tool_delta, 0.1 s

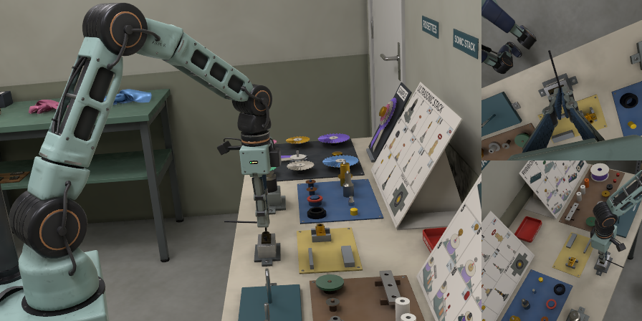R -5 566 1282, 0 100 0, 18 0 98, 3. Base. Camera 646, -3 31 95, 100 10 0

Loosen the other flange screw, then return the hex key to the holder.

R499498501500500443497
